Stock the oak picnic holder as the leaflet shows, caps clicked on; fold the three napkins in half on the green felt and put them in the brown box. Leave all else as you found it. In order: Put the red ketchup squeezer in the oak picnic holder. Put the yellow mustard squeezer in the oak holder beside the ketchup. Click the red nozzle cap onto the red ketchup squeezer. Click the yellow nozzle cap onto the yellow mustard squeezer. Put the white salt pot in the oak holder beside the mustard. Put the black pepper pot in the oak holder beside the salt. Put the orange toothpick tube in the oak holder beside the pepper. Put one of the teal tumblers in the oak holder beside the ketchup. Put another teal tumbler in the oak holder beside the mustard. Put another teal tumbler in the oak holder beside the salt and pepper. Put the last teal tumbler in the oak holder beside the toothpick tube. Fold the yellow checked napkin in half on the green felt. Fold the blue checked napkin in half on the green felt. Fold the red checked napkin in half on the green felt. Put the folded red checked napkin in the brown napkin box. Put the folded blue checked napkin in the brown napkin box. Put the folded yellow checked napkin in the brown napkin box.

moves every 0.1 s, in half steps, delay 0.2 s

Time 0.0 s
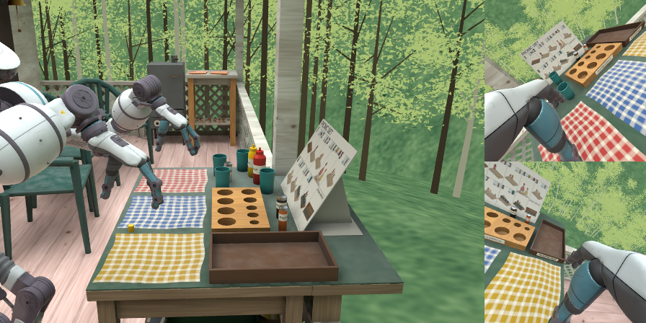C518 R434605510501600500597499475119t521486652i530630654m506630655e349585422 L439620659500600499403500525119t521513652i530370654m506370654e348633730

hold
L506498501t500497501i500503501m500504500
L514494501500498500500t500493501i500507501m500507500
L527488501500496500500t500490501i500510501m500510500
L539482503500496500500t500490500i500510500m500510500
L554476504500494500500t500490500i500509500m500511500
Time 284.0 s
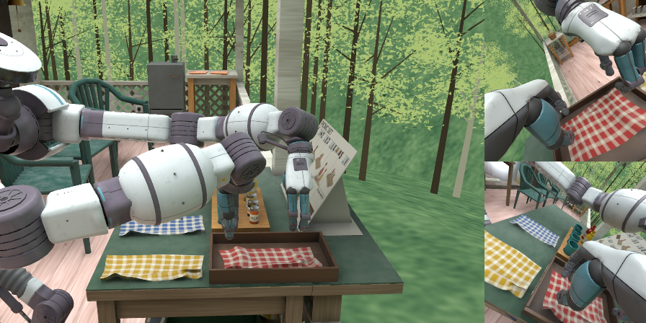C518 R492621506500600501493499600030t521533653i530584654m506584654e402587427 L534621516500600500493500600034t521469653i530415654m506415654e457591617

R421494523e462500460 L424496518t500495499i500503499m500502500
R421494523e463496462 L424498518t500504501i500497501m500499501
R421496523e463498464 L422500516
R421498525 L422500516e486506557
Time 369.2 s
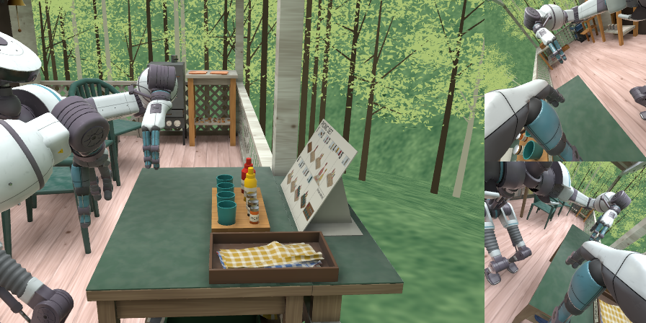C518 R418602486499600501493499600119t521486652i530628654m505631655e345584390 L434602583500600500493500600119t522514652i530370654m505370655e400585709

done
